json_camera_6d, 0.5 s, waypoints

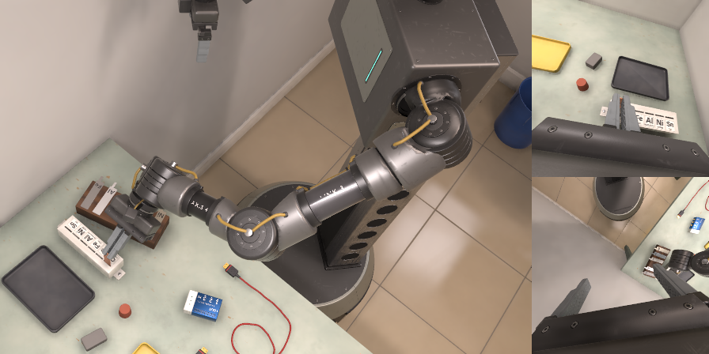R -139 -294 1286, -18 48 86, 17 87 -45, 110. L -345 166 1388, -57 79 22, -78 -61 18, 5. Camera 1436, 18 -48 -86
{"right": {"position": [-0.139, -0.294, 1.286], "rotation": [0.970, -0.066, 0.235, 0.170, 0.875, -0.454], "gripper": 0.110}, "left": {"position": [-0.345, 0.166, 1.388], "rotation": [-0.271, 0.066, -0.960, -0.775, -0.606, 0.177], "gripper": 0.005}}

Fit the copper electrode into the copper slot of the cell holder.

{"right": {"position": [-0.140, -0.294, 1.286], "rotation": [0.970, -0.067, 0.235, 0.170, 0.875, -0.454], "gripper": 0.110}, "left": {"position": [-0.344, 0.166, 1.388], "rotation": [-0.274, 0.068, -0.959, -0.775, -0.606, 0.178], "gripper": 0.033}}
